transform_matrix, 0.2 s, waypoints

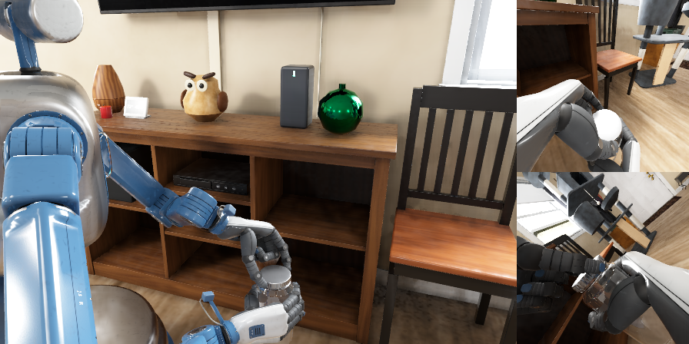R 577 -249 458, 68 73 -5, 74 -67 7, 64, tips 21 18 176, 30 109 178, 7 98 177, -18 101 172, -39 133 153. L 548 -275 532, 22 -52 -83, -92 -39 0, 51, tips 22 -16 177, 22 -116 178, 9 -62 97, -14 -57 87, -30 -57 78. Camera 159 -1021 1130, 39 85 -34, 91 -42 -1
right matrix: -0.016 0.736 0.677 0.577 0.081 -0.674 0.734 -0.249 0.997 0.066 -0.049 0.458; gripper: 0.064; thumb: 0.021 0.018 0.176; index: 0.030 0.109 0.178; middle: 0.007 0.098 0.177; ring: -0.018 0.101 0.172; little: -0.039 0.133 0.153
left matrix: 0.323 -0.921 0.219 0.548 -0.761 -0.390 -0.518 -0.275 0.563 0.001 -0.827 0.532; gripper: 0.051; thumb: 0.022 -0.016 0.177; index: 0.022 -0.116 0.178; middle: 0.009 -0.062 0.097; ring: -0.014 -0.057 0.087; little: -0.030 -0.057 0.078

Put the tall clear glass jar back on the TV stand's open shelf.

right matrix: -0.019 0.795 0.607 0.574 0.087 -0.603 0.793 -0.246 0.996 0.068 -0.058 0.459; gripper: 0.049; thumb: 0.022 0.041 0.174; index: 0.030 0.096 0.177; middle: 0.006 0.097 0.177; ring: -0.018 0.097 0.171; little: -0.039 0.135 0.151
left matrix: 0.320 -0.922 0.218 0.547 -0.764 -0.387 -0.516 -0.275 0.560 -0.001 -0.828 0.532; gripper: 0.037; thumb: 0.023 -0.046 0.173; index: 0.024 -0.086 0.174; middle: 0.009 -0.062 0.091; ring: -0.015 -0.059 0.081; little: -0.030 -0.058 0.074
